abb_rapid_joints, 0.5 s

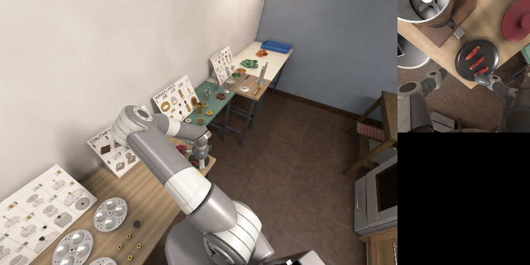R joints -29 64 -52 119 -77 -50 126, 518 -134 96, 11 -3 -99, 95 -28 11, 58, tips 0 -48 174, 30 125 157, 0 33 161, -30 125 157. Torso joints 928. Base. Camera 11 122 976, 61 -30 -74, -44 -90 0
MoveAbsJ [-29.0,64.1,-52.1,119.4,-77.0,-50.3,125.8], vmax, fine, tool0;
g_MoveTo 58.0;
Set_thumb [0.0,-48.4,174.3];
Set_index [30.3,125.0,156.6];
Set_middle [0.0,32.8,161.5];
Set_ring [-30.3,124.5,156.7];
Set_torso [927.6];
Set_base [0.0,0.0,0.0];

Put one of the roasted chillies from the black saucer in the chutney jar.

MoveAbsJ [-21.4,72.4,-50.2,101.2,-88.5,-57.1,146.0], vmax, fine, tool0;
g_MoveTo 37.1;
Set_thumb [0.0,-35.6,164.2];
Set_index [30.3,122.0,159.6];
Set_middle [0.0,23.2,157.4];
Set_ring [-30.3,122.5,158.7];
Set_torso [926.5];
